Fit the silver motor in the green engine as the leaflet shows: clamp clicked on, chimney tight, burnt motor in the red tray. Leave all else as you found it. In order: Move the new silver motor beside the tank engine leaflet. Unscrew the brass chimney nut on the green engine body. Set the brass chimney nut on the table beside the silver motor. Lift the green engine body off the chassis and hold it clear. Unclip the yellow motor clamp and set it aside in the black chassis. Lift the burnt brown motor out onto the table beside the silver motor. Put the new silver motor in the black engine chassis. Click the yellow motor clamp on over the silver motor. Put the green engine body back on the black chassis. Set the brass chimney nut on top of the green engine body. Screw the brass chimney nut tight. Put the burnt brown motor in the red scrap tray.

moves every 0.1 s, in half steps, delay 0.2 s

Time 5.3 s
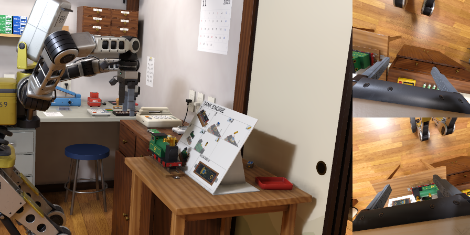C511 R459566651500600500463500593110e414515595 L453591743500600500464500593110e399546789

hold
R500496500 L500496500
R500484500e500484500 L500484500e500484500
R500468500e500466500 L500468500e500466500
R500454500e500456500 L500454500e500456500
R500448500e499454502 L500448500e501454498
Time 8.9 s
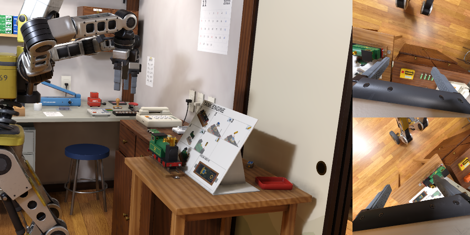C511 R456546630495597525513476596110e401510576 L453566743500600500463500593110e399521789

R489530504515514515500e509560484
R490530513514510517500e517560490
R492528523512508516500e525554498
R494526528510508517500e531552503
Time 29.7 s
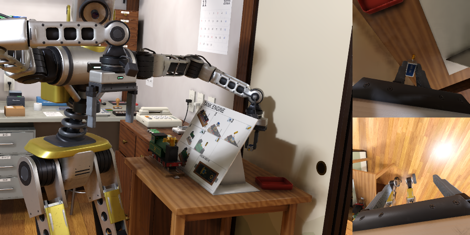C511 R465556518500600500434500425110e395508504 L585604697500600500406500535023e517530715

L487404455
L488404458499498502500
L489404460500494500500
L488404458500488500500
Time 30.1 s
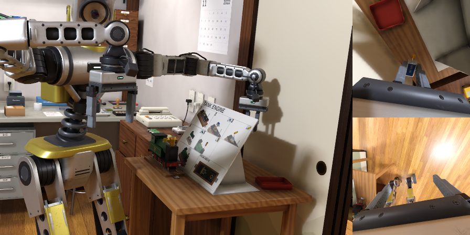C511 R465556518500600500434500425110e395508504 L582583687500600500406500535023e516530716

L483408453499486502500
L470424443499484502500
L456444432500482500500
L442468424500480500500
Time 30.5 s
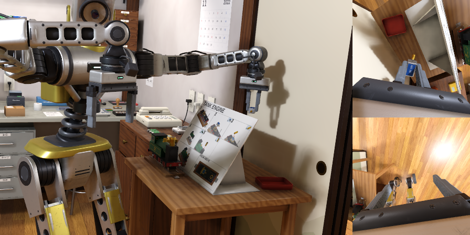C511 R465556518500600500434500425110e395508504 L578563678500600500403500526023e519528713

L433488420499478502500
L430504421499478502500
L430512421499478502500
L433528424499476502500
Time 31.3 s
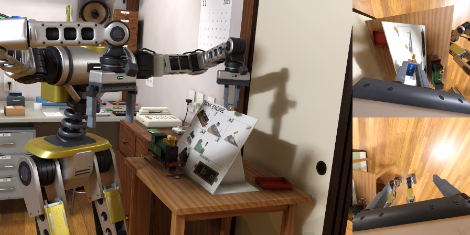C511 R465556518500600500434500425110e395508504 L550564645500600501400500493023e523528709

L446580450499478502500
L446578450499478502500
Re500500500 L445576452497480501500e530502463
L445578452498482499500
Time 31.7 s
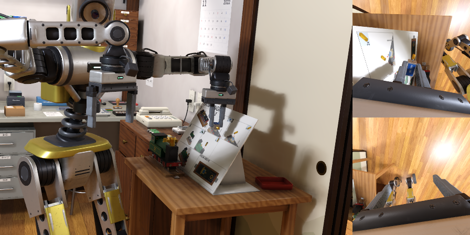C511 R465556518500600500434500425110e395508504 L538581634500600501403500476023e528529704

L449576453498484499500
L451578457499486502500
L460574463500490500500
L475560478
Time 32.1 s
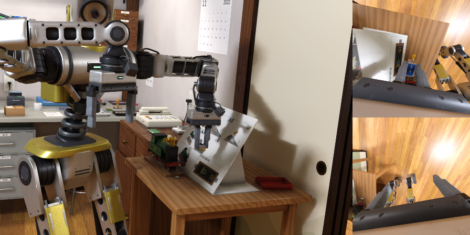C511 R465556518500600500434500425110e395508504 L526599624499600500407500464023e536532693

L489544491
L498524499
hold
hold
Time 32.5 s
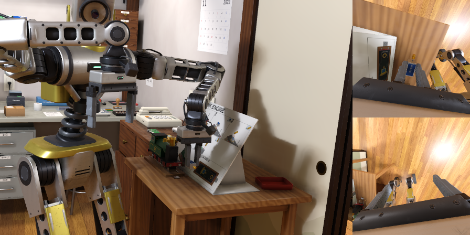C511 R465556518500600500434500425110e395508504 L522611620500600500408500461023e538536687

hold
hold
R500502500 L500500500
R500510500e499504502 L500510500e501506498
R500526500e499520502 L500526500e501524498
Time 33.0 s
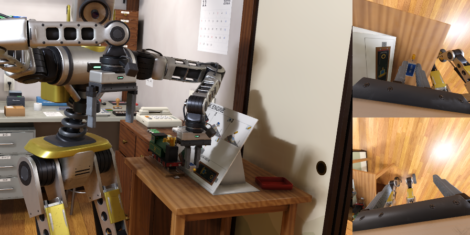C511 R465556518500600500434500425110e395508504 L522611620500600500408500461023e538536687

R500540500e500536500 L501540498e501538498
R500548500e500542500 L500548500e501542498
R500546500e500544500 L500546500e500542500
R500536500e500542500 L500536500e499540502
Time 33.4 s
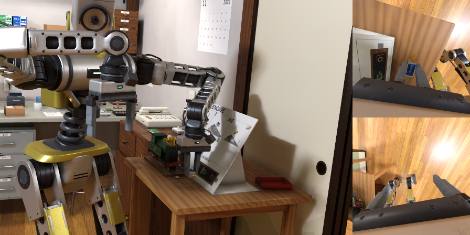C511 R465564518500600500434500425110e394514504 L522619620500600500408500461023e539543687

R500522500e500528500 L500520500e498528504
hold
hold
hold
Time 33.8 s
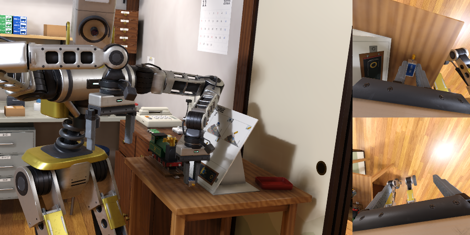C511 R465570518500600500434500425110e394520504 L522624620500600500408500461023e538549687

hold
hold
L500514500
L501528498499498502500
R500500500 L501530498
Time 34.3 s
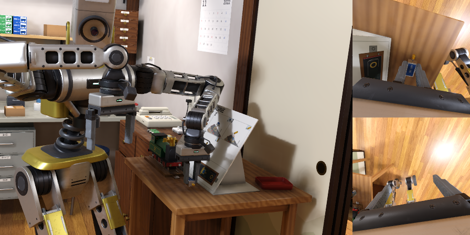C511 R465570518500600500434500425110e394520504 L522625620500600500408500461023e539549687

L500522500500500500516
L499512502
hold
hold
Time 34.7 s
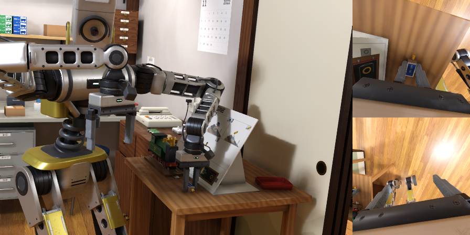C511 R465570518500600500434500425110e394520504 L522630620499600500408499460039e539551686

hold
hold
L501480498
L502458496
L505434485
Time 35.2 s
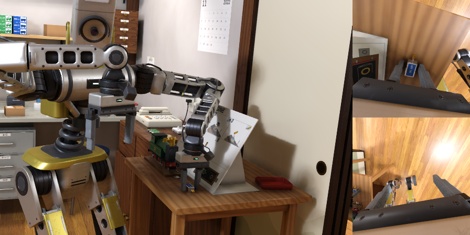C511 R465570518500600500434500425110e394520504 L522629620499600500408499460039e539550686

L510414472
L514404463
L516402459e516466470
L516400459e514462464
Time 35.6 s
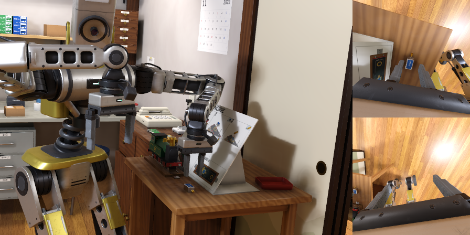C511 R465570518500600500434500425110e394520504 L524611614499600500408499460039e540546684

L516398459e511462459
L517400457
L517400457
L517400457
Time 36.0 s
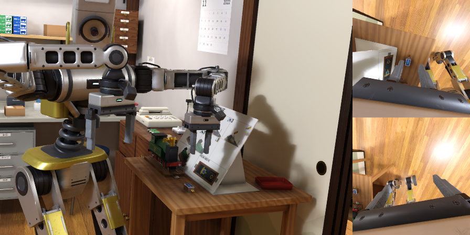C511 R465570518500600500434500425110e394521504 L528589605499600500408499460039e543537676

L516402459501500498500
L515406461
L514412463
L512434473e495462467
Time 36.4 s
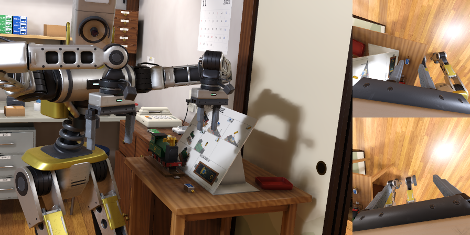C511 R465570518500600500434500425110e394521504 L531567596500600500408500460039e544529665

L508458482e493466482
L504480491e495480491
L502494496
hold
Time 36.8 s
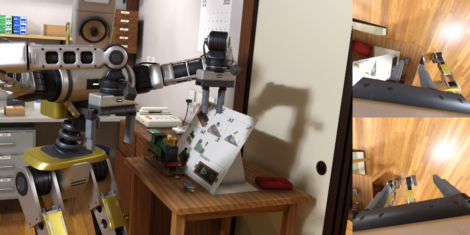C511 R465570518500600500434500425110e394521504 L533556591500600500408500460039e542522660

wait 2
B499500504
B498500511
B496500520
L501500503 B493500528
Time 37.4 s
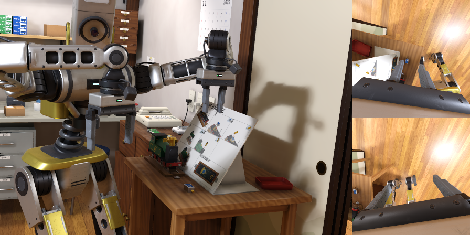C511 R466570518500600500435500424110e396521504 L533556592500600500409500459039e542522662

B491500536
B490500543
R502500501 B489499549
B488499555
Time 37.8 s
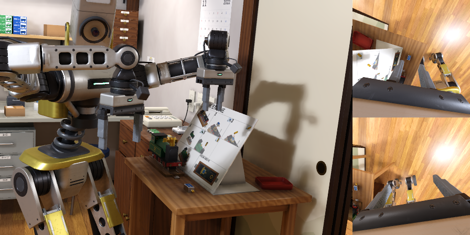C511 R473570525500600500442500418110e406521504 L533556605500600500413500451039e534522677

L499500502 B486499561
L499500502500498500500 B485499567
B484499571
B483499575
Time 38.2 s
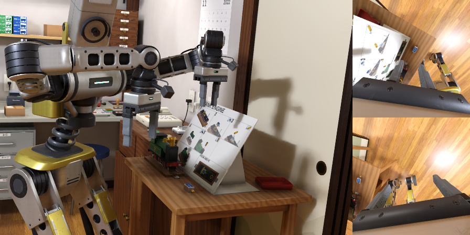C511 R485570539500600500457500409110e424521506 L530556628500600500423500436039e518522700

R502500501 B483499578
B482499580
B482498581
B482498581
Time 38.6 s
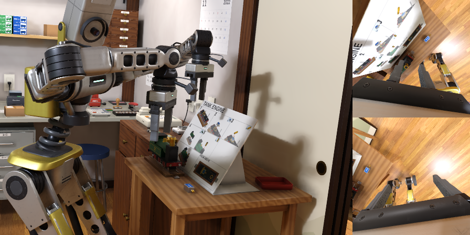C511 R498570560500600500480500402110e446520514 L520556657500600500440500420039e491522725

B482499581
L499500502 B482499580
L499500502 B482499578
B483499575
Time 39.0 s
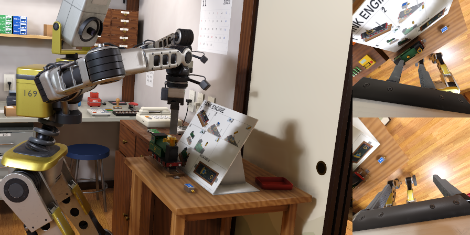C511 R505570585500600500505500400110e466520528 L503556685500600500462500407039e458522743

B484499572
R500500500 B485499567
B486499562
B487499557
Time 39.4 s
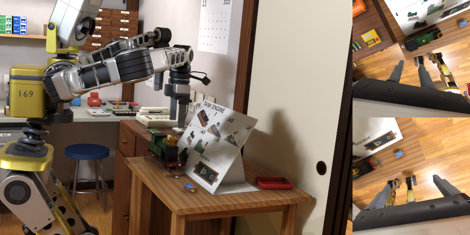C511 R506570609500600500527500404110e481520544 L481556706500600500484500401039e425522752

B489499551
R499500497 B490500544
L503500499 B492500536
B493500529
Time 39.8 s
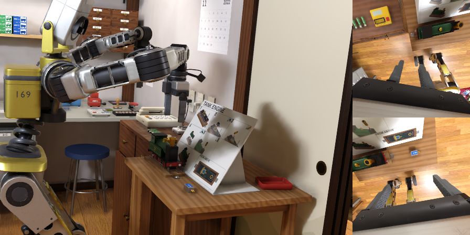C511 R503570626500600500543500410110e489520557 L462556718500600500501500400039e401522753

B495500521
B497500513
R501500498 L501500498500502500500
hold
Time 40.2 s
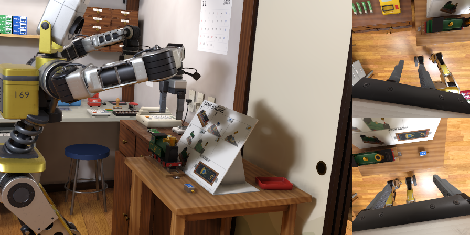C511 R500569634500600500550500413110e491520563 L452556722500600500509500400039e390522753

hold
hold
hold
R501508512500508500460
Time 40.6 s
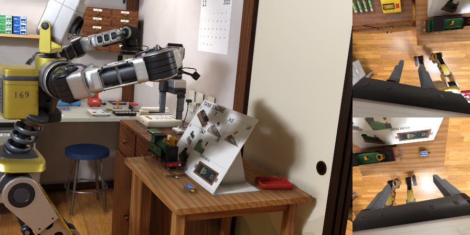C511 R500569634500600500550500414110e491521563 L452556722500600500509500400039e390522753

R503520528500518500460
R505534548500536500460
R507544562500552500480
R509550569500566500500
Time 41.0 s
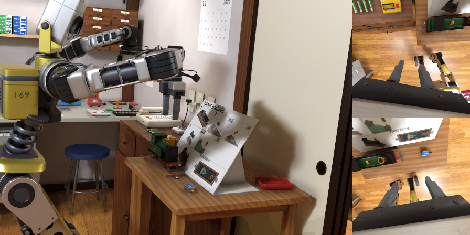C511 R501574640500600500537500407059e493521568 L452556722500600500509500400039e390522753

R508552576500576500500
R509554578501578498500
R510556577501572498500
R507560564500556500500e501518568
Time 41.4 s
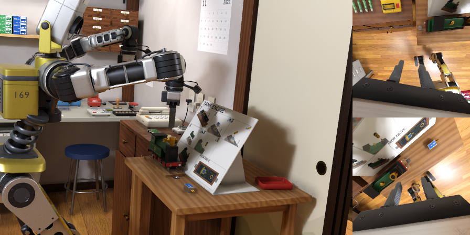C511 R503585656500600499483499401050e496524585 L452556722500600500509500400039e390522753

R505564548503538499500
R505554528503520499500
R502540510
R501520503
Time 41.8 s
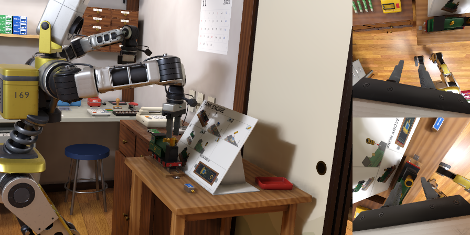C511 R504598667500600500454500411050e496529597 L452556722500600500509500400039e390522753

R500506500500500500500
hold
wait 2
R499508502
R498516504500500500460
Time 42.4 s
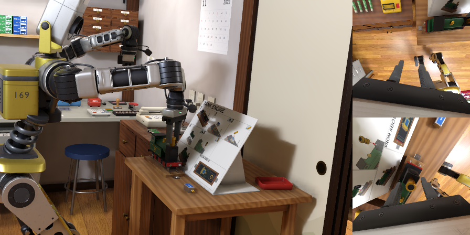C511 R504601667500600500453500411050e496530598 L452556722500600500509500400039e390522753

R499512502500500500460
R500504500500500500460
R500500500500500500490
R500500500501492498490
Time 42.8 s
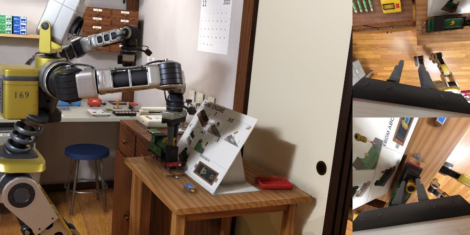C511 R504603668500600500453500411023e497531598 L452556722500600500509500400039e390522753

R502500501500454500490
R500500500500414500500
R502500501500396500500
R502500501500392500500
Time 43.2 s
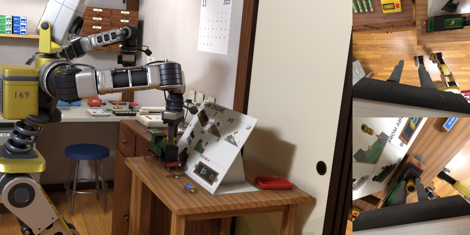C511 R504603668500600500486500401023e497532598 L452556722500600500509500400039e390522753

R502500501500392500500
R502500501500392500500
R501500503500390500500e500502500
R501500503500390500500
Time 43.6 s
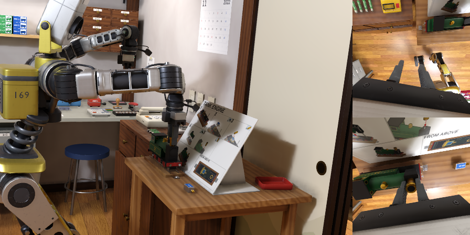C511 R504603668500600500562500422023e497534597 L452556722500600500509500400039e390522753

R501500503500392500500
R501500503500392500500
R499500502500392500500
R499500502500392500500
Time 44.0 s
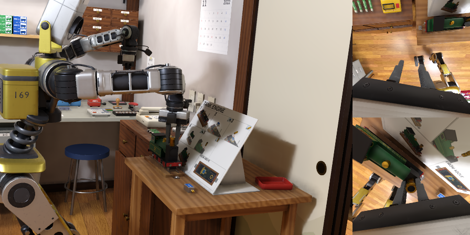C511 R504603668500600500600500493023e497535597 L452556722500600500509500400039e390522753

R499500502500390500500
R499500502500390500500e500500500
R499500502500392500500
R499500502500392500500
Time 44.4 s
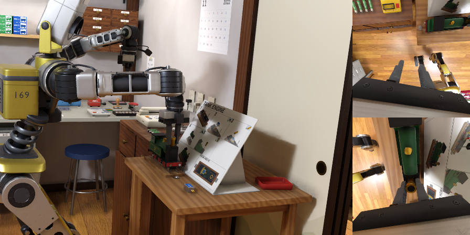C511 R504603668500600500573500569023e497536597 L452556722500600500509500400039e390522753

R499500502500392500500
R497500501500392500500
R497500501500390500500
R497500501500390500500
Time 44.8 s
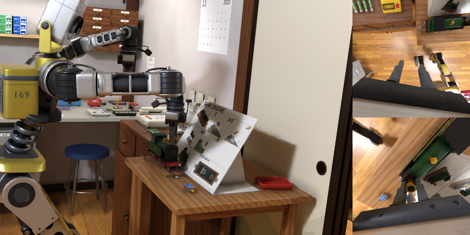C511 R504603668500600500500500600023e498538597 L452556722500600500509500400039e390522753

R497500501500392500500
R497500501500392500500e500500500
R498500499500392500500
R498500499500398500500
